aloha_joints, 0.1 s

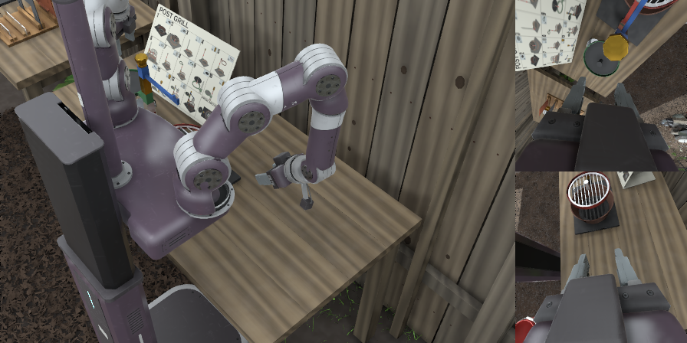R joints 25 37 23 124 -111 -45 -4, 302 -139 279, 0 73 -68, 100 -1 -1, 50. L joints 50 -5 28 120 -11 22 -111, 259 449 406, 11 24 -96, -93 -32 -18, 55. Torso joints 824. Base. Camera -441 -925 1427, 46 51 -73, 74 -67 0
[0.871, -0.085, 0.486, 2.100, -0.186, 0.389, -1.932, 0.59, 0.438, 0.642, 0.403, 2.165, -1.946, -0.792, -0.076, 0.53, 0.824, 0.000, 0.000, 0.000]

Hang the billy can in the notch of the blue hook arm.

[0.947, -0.087, 0.580, 2.058, -0.382, 0.248, -1.700, 0.56, 0.439, 0.642, 0.403, 2.165, -1.945, -0.791, -0.077, 0.53, 0.824, 0.000, 0.000, 0.000]
